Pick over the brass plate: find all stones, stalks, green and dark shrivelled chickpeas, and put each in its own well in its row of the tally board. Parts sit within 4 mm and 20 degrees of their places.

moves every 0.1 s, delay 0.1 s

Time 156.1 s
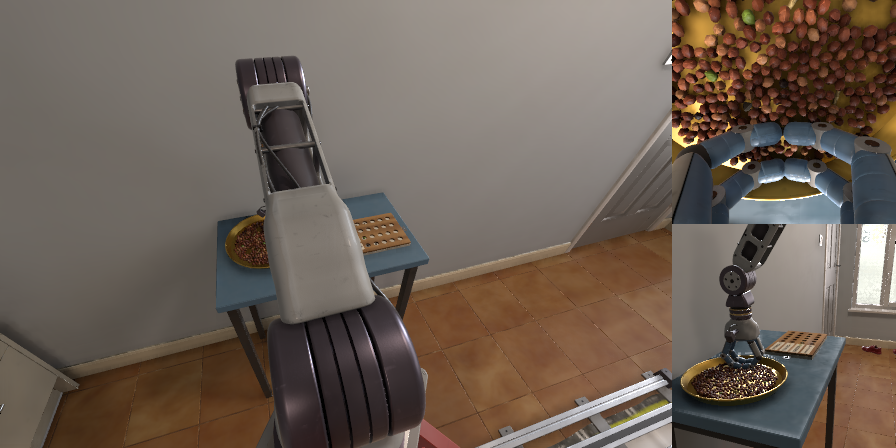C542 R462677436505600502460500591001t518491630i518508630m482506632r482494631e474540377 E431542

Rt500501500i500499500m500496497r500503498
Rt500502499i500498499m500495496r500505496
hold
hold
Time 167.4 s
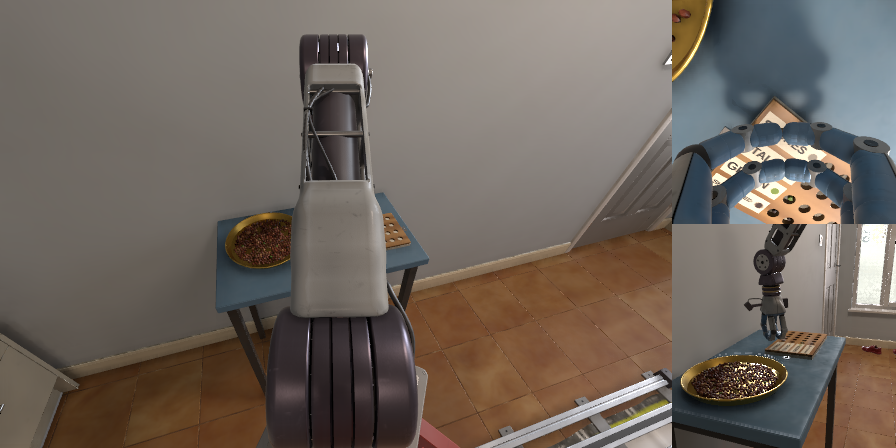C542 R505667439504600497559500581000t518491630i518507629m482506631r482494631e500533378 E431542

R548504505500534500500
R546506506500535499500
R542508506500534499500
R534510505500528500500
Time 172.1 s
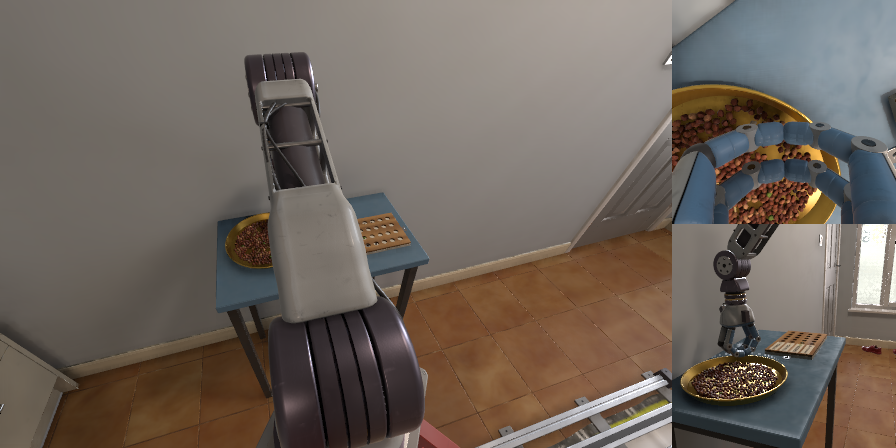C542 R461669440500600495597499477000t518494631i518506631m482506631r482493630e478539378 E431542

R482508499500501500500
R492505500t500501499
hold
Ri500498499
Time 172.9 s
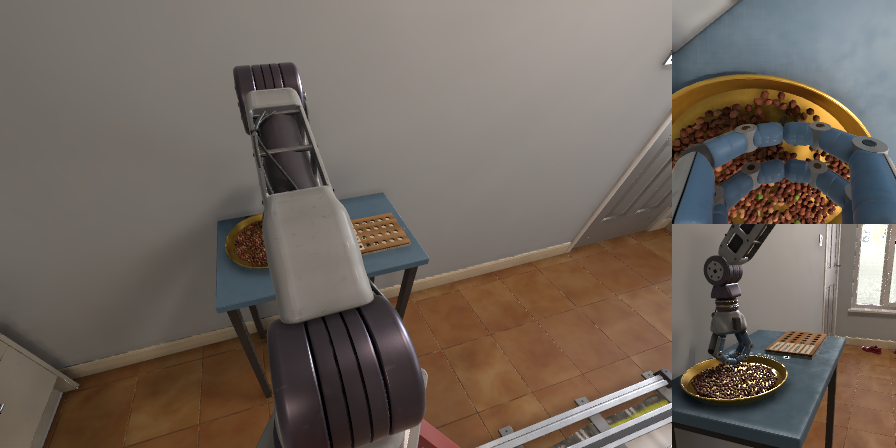C542 R454672440500600496597499475000t518493630i518506630m482506630r482494630e473543378 E431542

R500508500506496499500
R500507500
R501505500
R500504500501500500500
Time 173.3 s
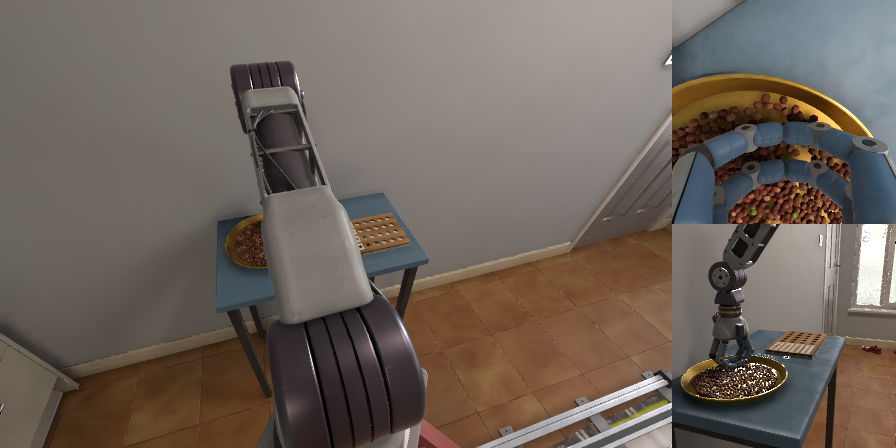C542 R454675440501600503598500480000t518493630i518506630m482506630r482494630e472542377 E431542

Rt500499500i500500499m500500499r500500499
Rt500496500i500504500m500504500r500496500
Rt500494501i500506501m500506501r500494501
hold
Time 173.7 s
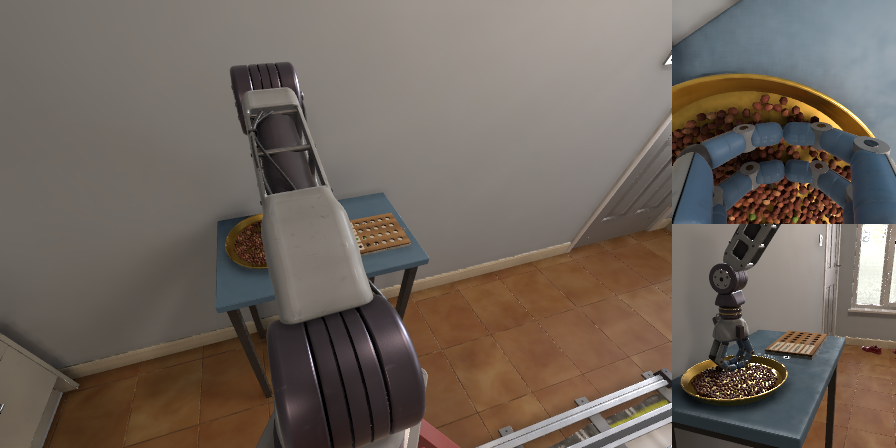C542 R454676440501600503598500480000t518492630i518507629m482507630r482493630e472543377 E431542

hold
hold
hold
hold
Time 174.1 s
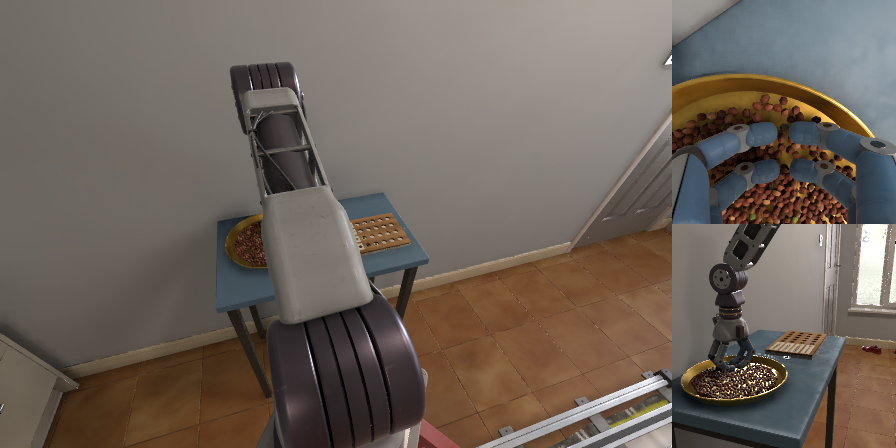C542 R454676440501600503598500480009t518487631i518512630m482512631r482488631e472543377 E431542

Rt500501500
hold
hold
hold
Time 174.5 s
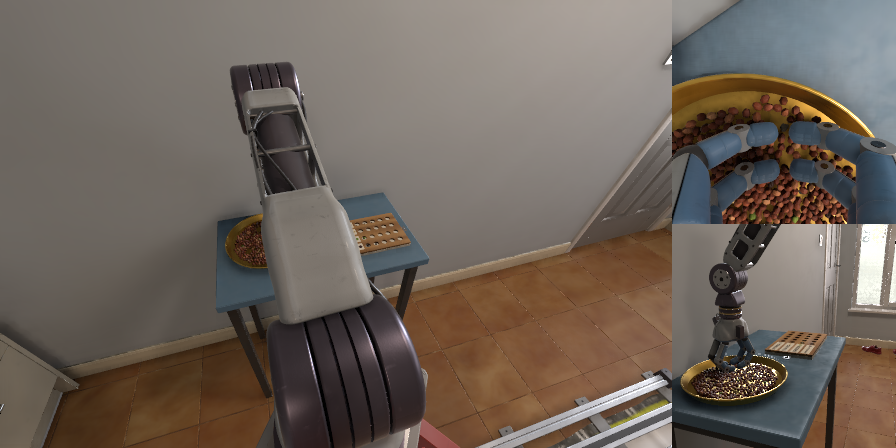C542 R454676440501600503598500480008t518488631i518512631m482512631r482488631e472543377 E431542

hold
R501500501495498501500
R502501502491497501500
R502503501493498501500
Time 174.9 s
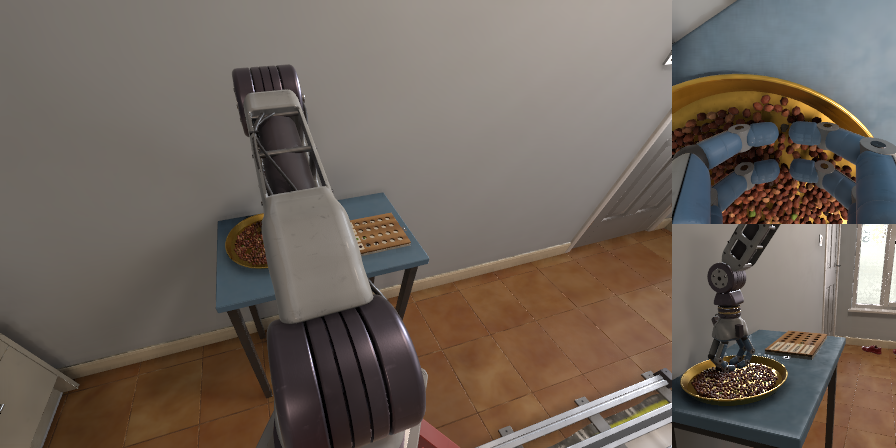C542 R455676440500600499598500481008t518488631i518512631m482512631r482488631e472544378 E431542

R500504500
R500504500
R499504500
Rt500499500
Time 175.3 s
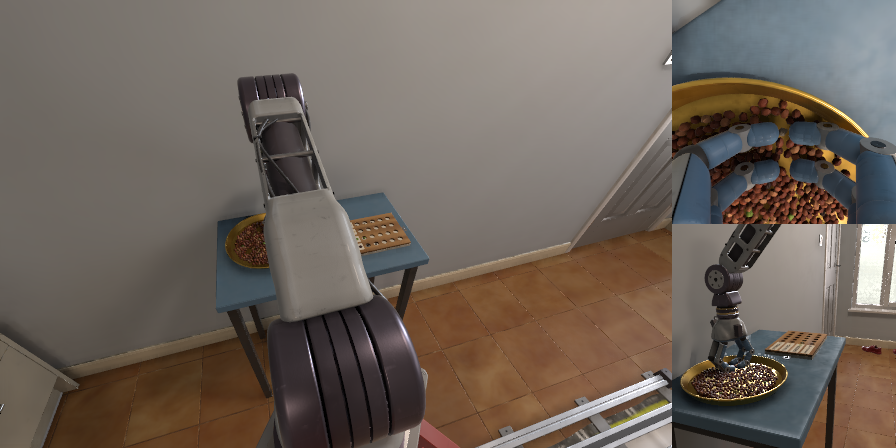C542 R455677440499600495598500483007t518489630i518512630m482512631r482488630e473547379 E431542

R500503499
Rt500498501
hold
hold
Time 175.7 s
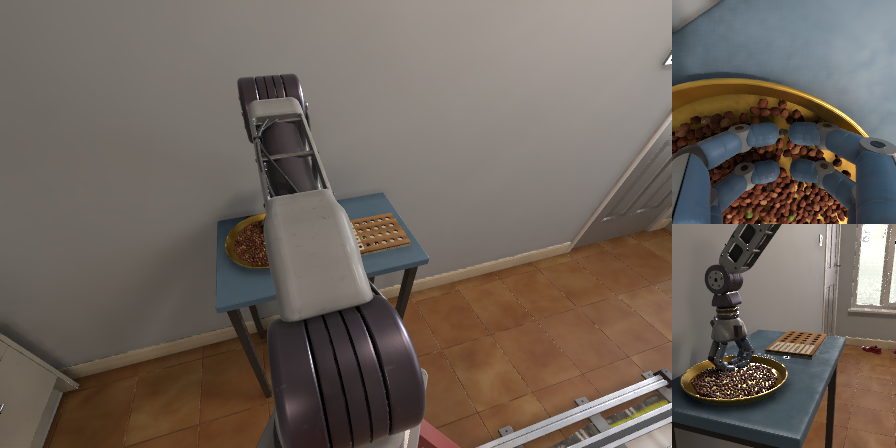C542 R455677441499600495598500483007t518489630i518512630m482512631r482488630e473548379 E431542

Ri500501502
Rt500498502
hold
Rt500498502i500502502
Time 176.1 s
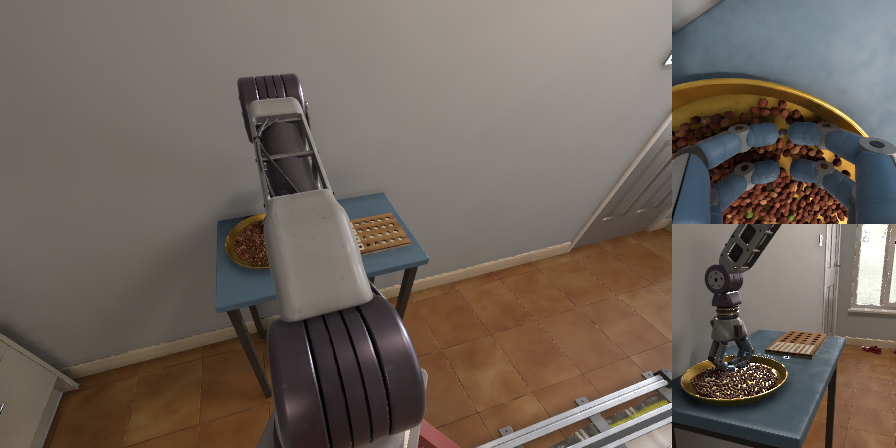C542 R455677441499600495598500483007t518488630i518511630m482512631r482488630e473548379 E431542

hold
hold
Rt500498502r500499501
Ri500503502
